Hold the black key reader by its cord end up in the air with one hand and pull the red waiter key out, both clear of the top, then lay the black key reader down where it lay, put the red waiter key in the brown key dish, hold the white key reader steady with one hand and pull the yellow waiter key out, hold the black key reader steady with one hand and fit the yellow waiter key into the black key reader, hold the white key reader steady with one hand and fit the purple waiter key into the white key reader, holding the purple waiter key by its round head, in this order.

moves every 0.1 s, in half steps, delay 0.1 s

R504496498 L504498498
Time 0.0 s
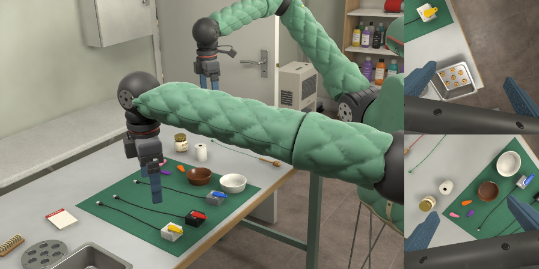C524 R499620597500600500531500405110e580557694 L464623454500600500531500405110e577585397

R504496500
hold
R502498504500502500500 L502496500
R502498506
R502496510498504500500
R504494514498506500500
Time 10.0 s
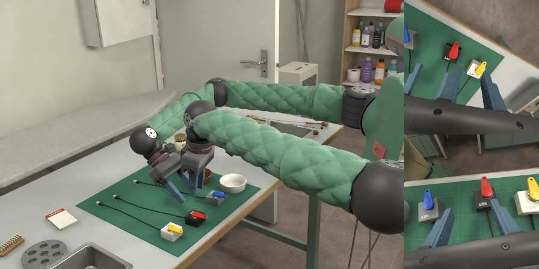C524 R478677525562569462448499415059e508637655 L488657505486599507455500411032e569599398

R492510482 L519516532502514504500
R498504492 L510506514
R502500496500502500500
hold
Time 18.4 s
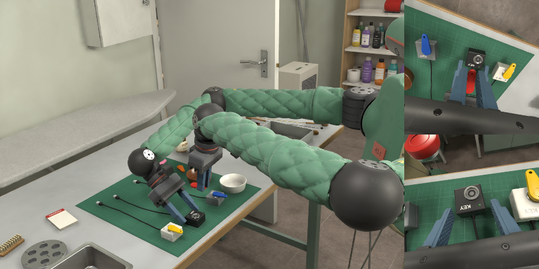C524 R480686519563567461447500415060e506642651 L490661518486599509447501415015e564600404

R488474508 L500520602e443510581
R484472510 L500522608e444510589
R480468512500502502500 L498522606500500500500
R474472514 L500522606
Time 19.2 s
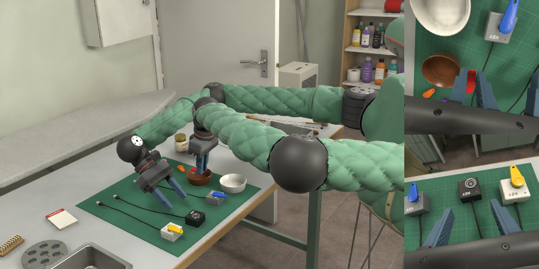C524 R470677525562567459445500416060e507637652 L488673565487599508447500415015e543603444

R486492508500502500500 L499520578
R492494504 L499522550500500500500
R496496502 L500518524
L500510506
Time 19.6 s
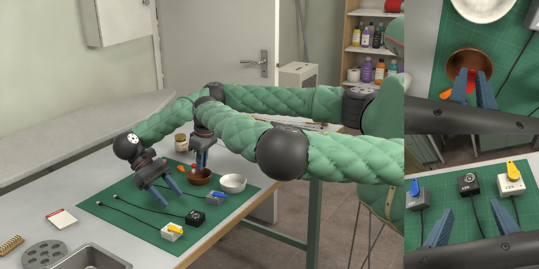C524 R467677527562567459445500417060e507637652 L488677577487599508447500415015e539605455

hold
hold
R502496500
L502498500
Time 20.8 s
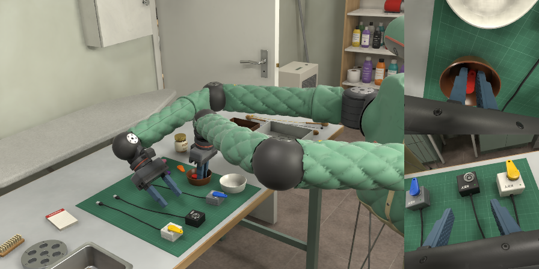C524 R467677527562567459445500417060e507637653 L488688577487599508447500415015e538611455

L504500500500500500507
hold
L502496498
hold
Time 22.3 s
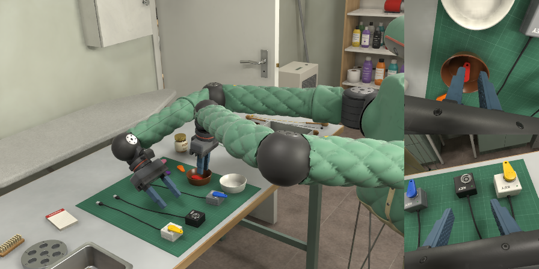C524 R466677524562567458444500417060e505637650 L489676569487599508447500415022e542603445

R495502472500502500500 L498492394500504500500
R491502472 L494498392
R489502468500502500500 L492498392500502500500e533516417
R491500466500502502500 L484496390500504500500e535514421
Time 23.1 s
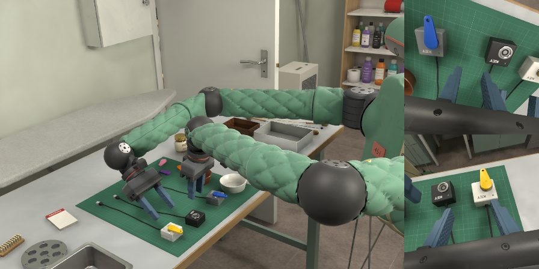C524 R462679512561567457442500418060e501638639 L481675525486599510443500418032e557607411

R496500480 L452496405500504502500
R498498484500502502500 L456496411
R498498488 L463496423500502500500e512516478
R500498492 L475496446
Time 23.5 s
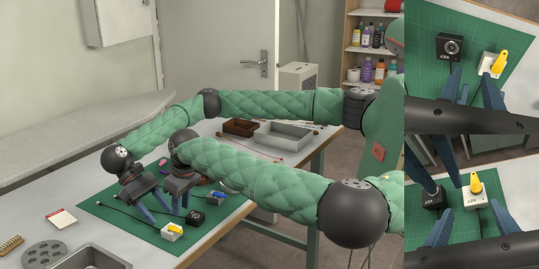C524 R460679508560567456441500419060e501638636 L472675507486598510441500419032e561610404

R500498494 L485496466
L496498484
hold
R504496498
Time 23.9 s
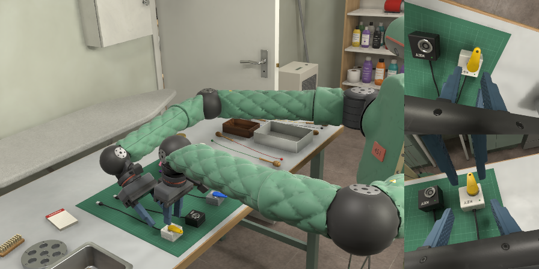C524 R460680507560567456441500419060e500638635 L468675499486599510441500419032e563610401

hold
R504498498 L502498498
R506506496 L500502498
R510514494 L500506500
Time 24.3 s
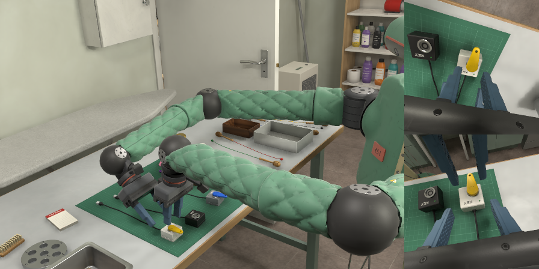C524 R460679507560567456441499419060e500638635 L468675499486599510441500419032e563610401

R516526488 L500514502
R520530486 L498520502
R520526486 L498524502
R516514490 L500520502
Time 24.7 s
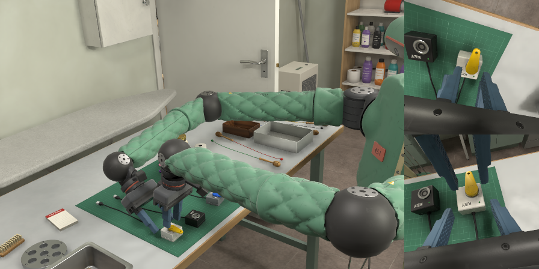C524 R462685505560567456441500419060e500641635 L467678499486599510441500419032e562612402

R512506494 L502514500
L502508498
L502502498
R502498498
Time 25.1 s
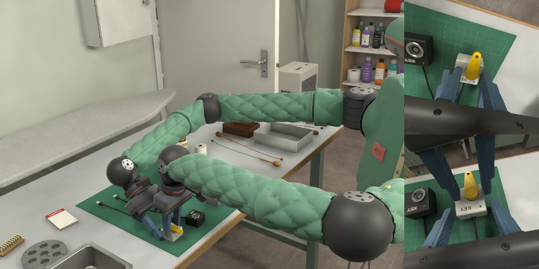C524 R464687503560567456441500419060e500642634 L467682500486599510441500419032e561614402

R502498498500500500470 L502498500
hold
R502496500
hold
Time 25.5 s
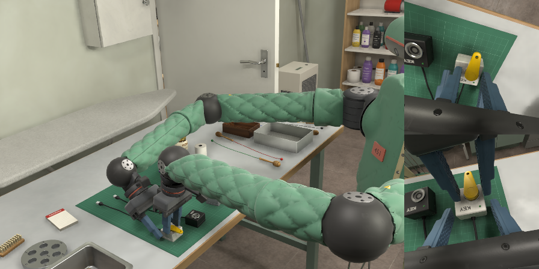C524 R464688503560567456441500419049e500642634 L467683500486599510441500419032e561615402

hold
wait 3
L504496500500500502468
hold
hold
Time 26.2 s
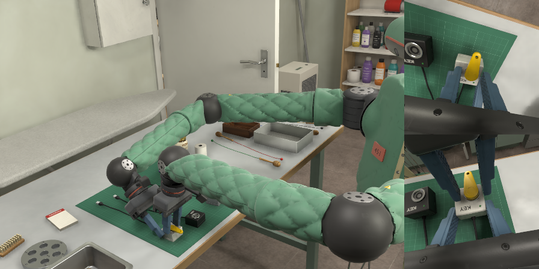C524 R464688503560567456441500419044e500642634 L467682500486598510441500419028e561614402

hold
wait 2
L504490498
L504482498
L504470498
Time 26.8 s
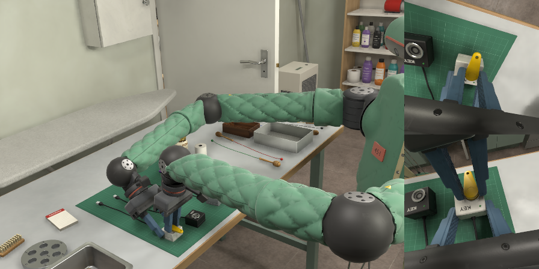C524 R464688503560567456441500419044e500642634 L467681500485598510441500419021e562614402

L504464498
L506466496
L506472496
L504484498
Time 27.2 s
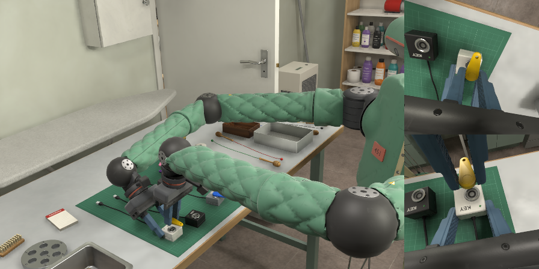C524 R464688503560567456441500419044e500642634 L468675499485598510441499419021e563611401

hold
hold
hold
R504496498500500500516
hold
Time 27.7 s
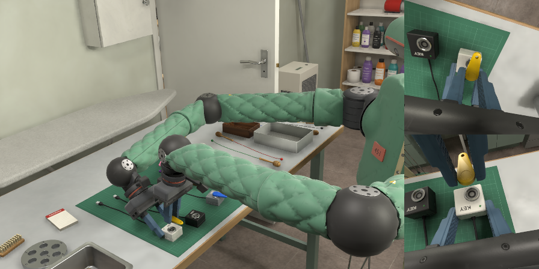C524 R464688503560567456441500419044e500642634 L468675499485598510441500419021e563611401

hold
R502496500
hold
hold
hold
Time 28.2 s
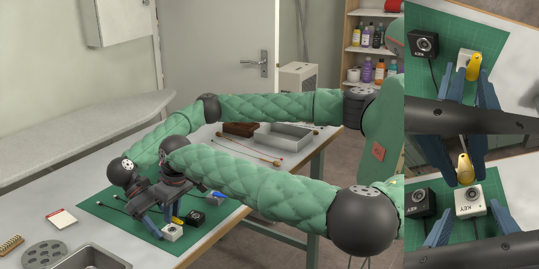C524 R464687503560567456441500419060e500642634 L468675499485598510441500419021e563611401

R496486504 L510496506500498500500
R492472512 L522496516
R503458532500498500500e502484508 L541496531500496500500e492498510
R521456554502494500500 L555498545500494500500e492494512
R545468565500492500500 L563496553500492500500e490494514
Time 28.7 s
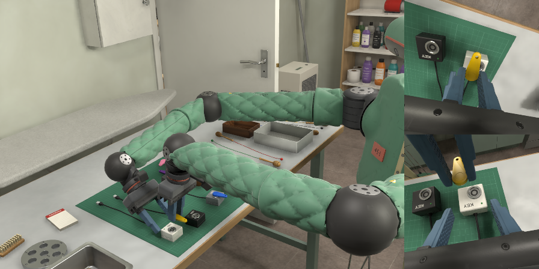C524 R464682508560567457442500419060e502638640 L473675504485598510443499418021e563608402

R563486565500492500500 L561498551500494500500e488500516
R557496551500492500500 L547498537500496498500e490502512
R537498529 L528500521500498498500
R518498510502496498500 L512498508502498500500
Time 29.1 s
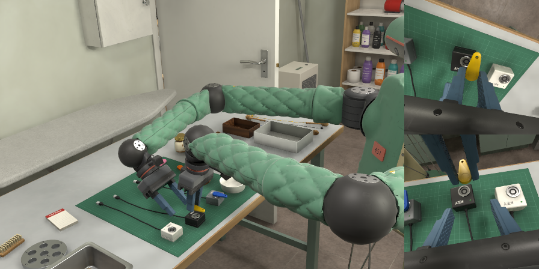C524 R475679520562567460446499416060e506638651 L484674513485599509446499416021e562606404

R508500502
L502496498
hold
L504496500
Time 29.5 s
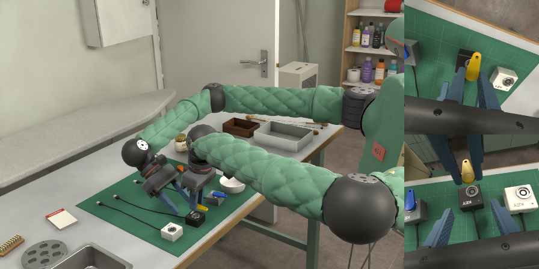C524 R476680521563567461447501415060e506638651 L484675514485598509447500415021e562606404

R502496500
R504500498 L502498498
R508510496 L500502500
R516520492 L500506502
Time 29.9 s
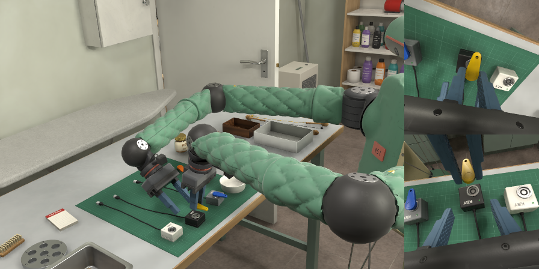C524 R476680521563567461447500415060e506638651 L485675514485598509447500415021e562606404

R522530490 L498512504
R522528490 L498514504
R518520490 L500516502
R512510492 L502512500
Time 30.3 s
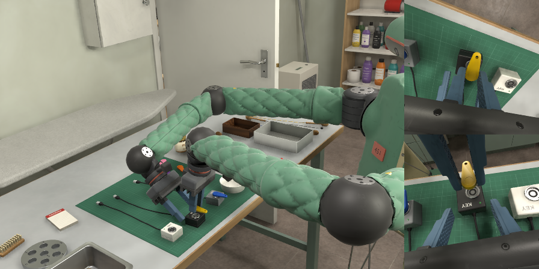C524 R480686519563567461447500415060e506641651 L484678515485598509447500415021e561609405

R508504496 L502508500
R506498498 L502502500
hold
L504498498
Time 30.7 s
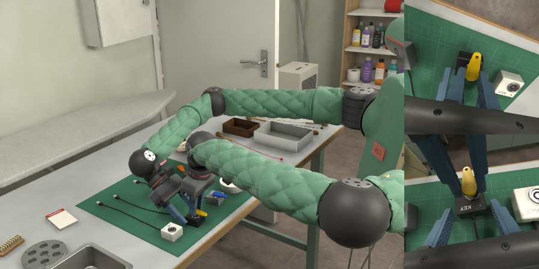C524 R481687518563567461447501415060e506642651 L483680515485598509447500415021e560609405

R502496498500502502470
hold
R502498500500500500500
R502498500
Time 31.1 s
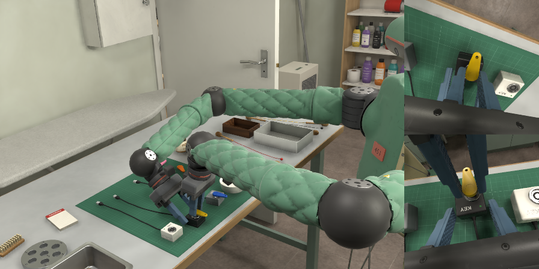C524 R481687518563567461447500415044e506642651 L484680515485598509447500415021e561610405

hold
hold
L502500500498502500500
L502504500
L502506500
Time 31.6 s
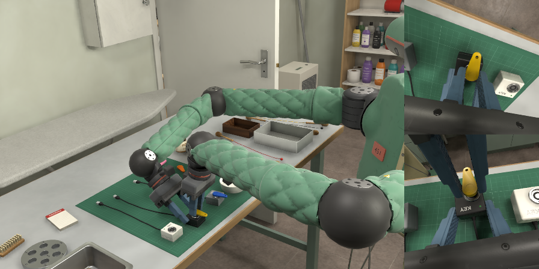C524 R481687518563567461447500415044e506642651 L484681515485599509446499416021e560610405

L502504498
L502504498
L502506498
L502508500
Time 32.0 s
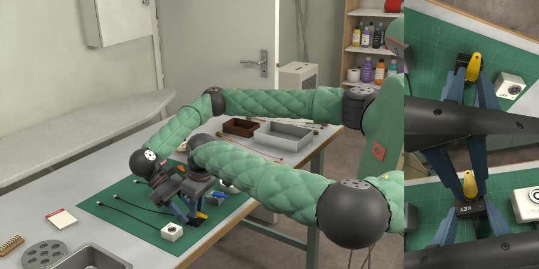C524 R481687518563567461447500415044e506642651 L484682515485599508446499416021e560610405

L502510500
hold
hold
L502502498
